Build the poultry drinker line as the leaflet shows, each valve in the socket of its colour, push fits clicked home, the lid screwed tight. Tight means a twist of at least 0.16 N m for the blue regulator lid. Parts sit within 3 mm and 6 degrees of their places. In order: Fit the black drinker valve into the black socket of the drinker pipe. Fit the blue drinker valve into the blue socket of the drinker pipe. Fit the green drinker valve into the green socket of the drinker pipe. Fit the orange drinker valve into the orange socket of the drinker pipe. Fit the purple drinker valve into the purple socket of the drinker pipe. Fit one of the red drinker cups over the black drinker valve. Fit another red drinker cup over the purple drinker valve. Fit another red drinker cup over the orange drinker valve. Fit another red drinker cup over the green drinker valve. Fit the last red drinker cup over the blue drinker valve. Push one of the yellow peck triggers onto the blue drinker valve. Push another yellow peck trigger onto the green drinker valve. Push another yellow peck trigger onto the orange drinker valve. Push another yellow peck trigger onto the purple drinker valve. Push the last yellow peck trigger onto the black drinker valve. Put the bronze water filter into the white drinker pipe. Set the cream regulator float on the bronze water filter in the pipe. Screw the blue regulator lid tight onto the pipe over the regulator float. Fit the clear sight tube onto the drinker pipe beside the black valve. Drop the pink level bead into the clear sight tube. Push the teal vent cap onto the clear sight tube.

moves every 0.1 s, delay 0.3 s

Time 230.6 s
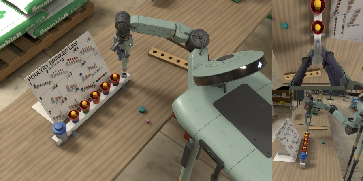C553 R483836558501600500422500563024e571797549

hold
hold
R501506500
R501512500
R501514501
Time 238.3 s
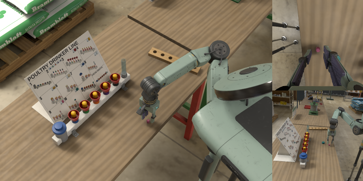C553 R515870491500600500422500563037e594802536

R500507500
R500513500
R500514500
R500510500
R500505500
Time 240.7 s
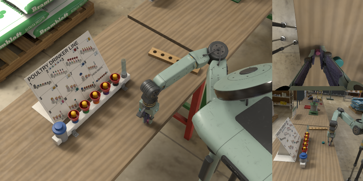C553 R515876491500600499422500562014e593804537

R485463531500500499500
R483465535
R482467537
R482469539
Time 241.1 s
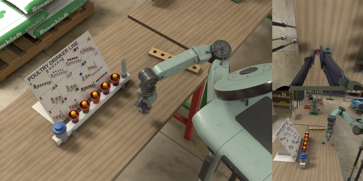C553 R512861499500600499422500563014e595801535

R481470539
R481471541
R481473541
R480473542
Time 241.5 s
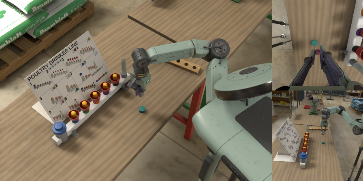C553 R504847515500600499422501563014e592797534

R480474542
R480476542
R480478542
R480481542
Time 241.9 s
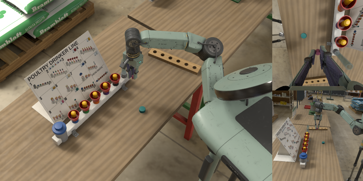C553 R495835533500600499422501562014e584795534

R483489536
R486495530
R491504518
R496509508
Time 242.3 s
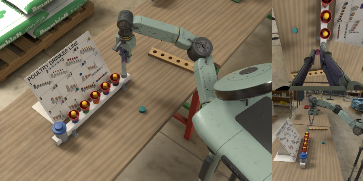C553 R486826550500600498422501562014e571793532

R499508502
hold
hold
hold
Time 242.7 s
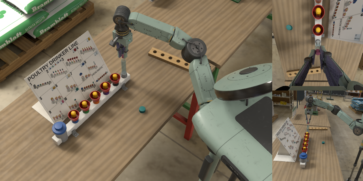C553 R483827557500600500422501562014e565794531

hold
R500507500
R500512500
R500513501
R500509500
R500508500
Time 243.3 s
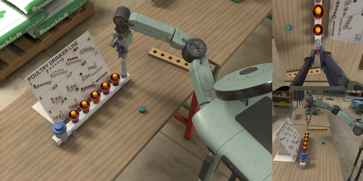C553 R483828557500600500422500563014e565795532

R500507500
hold
R500501500
hold
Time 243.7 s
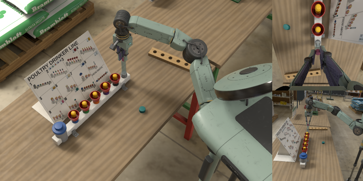C553 R483833557500600500422500562014e566797533

hold
R500500500500500500514
hold
hold
hold
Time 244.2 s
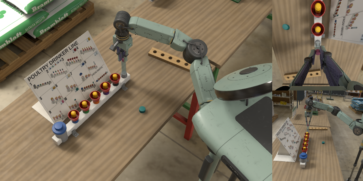C553 R483834557500600500422500562014e567797533

hold
hold
hold
hold
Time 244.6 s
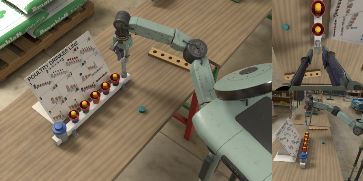C553 R483834557500600500422500562028e567797533

R501491497500500500526
R504483492
R511483479
R517491467
R521500459
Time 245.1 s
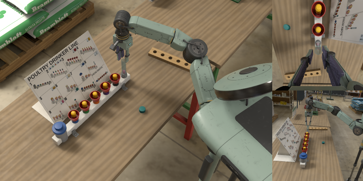C553 R483832556500600500422500562030e567797533

R522510456
R522517456
R521523457
R520527460
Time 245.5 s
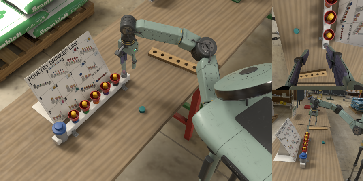C553 R491829542500600501422500563054e576793533

R519531462
R517536466e517508502
R515540469
R512543475
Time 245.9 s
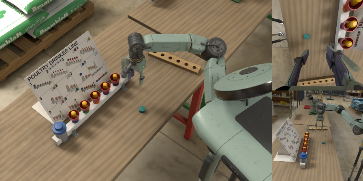C553 R500839524500600501422499562054e587795534

R509544481
R506540488
R504533493
R502524497
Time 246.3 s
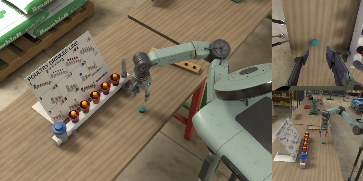C553 R506857512500600500422500562054e593799535

R500515499
R500508499
hold
hold
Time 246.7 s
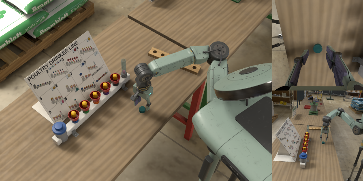C553 R508870509500600500422500563054e594805537

hold
R500508501
R499515500
R499516500
R500512500
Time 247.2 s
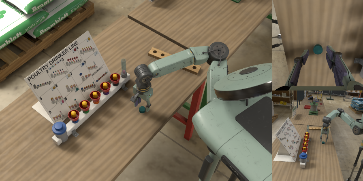C553 R508871509500600500422500562054e594806537

hold
R500502500
hold
R500500500500500500469
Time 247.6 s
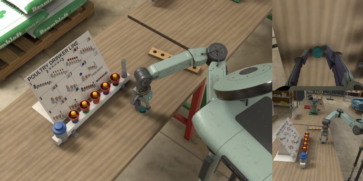C553 R508877509500600500422500562054e593808538

hold
hold
hold
hold
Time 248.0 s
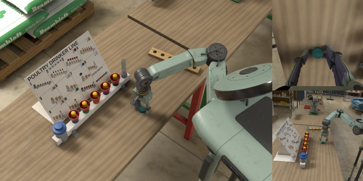C553 R508877509500600500422500562053e593809538

hold
hold
hold
hold
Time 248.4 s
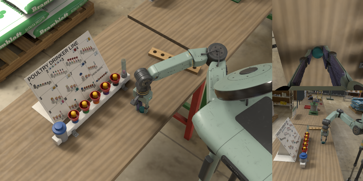C553 R508877509500600500422500562033e593809538

hold
hold
hold
R499489501
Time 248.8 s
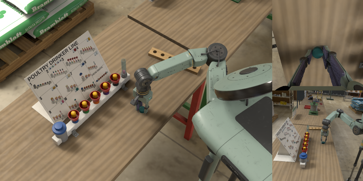C553 R508877509500600500422500562032e593809538

R498477504
R494465512
R490458521
R486456527
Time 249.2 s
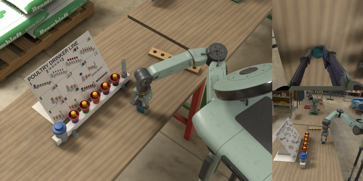C553 R508876509500600500422500562032e593808538

R484457531
R483459532501500500500
R483459534
R482460535
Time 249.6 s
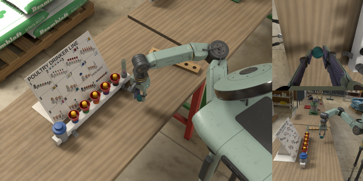C553 R504859517500600499422500563032e592802536

R482463535
R481464537
R482467537
R482469537
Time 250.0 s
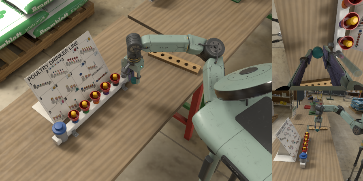C553 R496841532500600499422501563032e585796534

R483475534
R485485529
R488497522
R494508513
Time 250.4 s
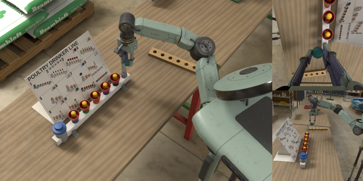C553 R488826548500600499422501563032e573792532

R498512505
R500509501
R500503500
hold
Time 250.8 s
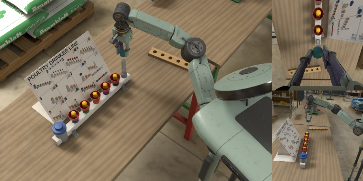C553 R483823557500600500422500563032e564792530

hold
hold
R500508500
R500516500
R500518500
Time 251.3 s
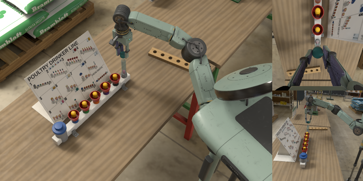C553 R483825557500600500422500563032e564793530

R500515500
R500511500
R500508500
R500504500
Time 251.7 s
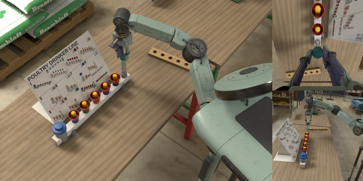C553 R483831557500600500422500563032e566795532

hold
hold
R500505500
R500510500
